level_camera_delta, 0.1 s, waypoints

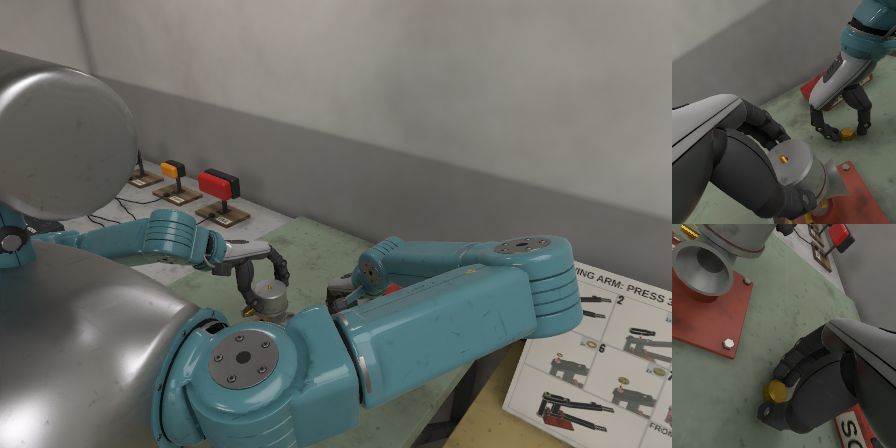R 20 604 723, 0 100 0, -48 0 87, 30, tips 15 24 125, 21 70 125, 4 70 125. L -114 509 695, 32 95 2, -51 19 -84, 53, tips 16 -12 124, 21 -80 125, 4 -80 125. Base. Camera 1460, 0 47 88, 100 -1 0

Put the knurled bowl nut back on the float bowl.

R500500500500500501494t500503499i500498500m500497500 L500500500500499500498t500500500i500500500m500500500 B500500500
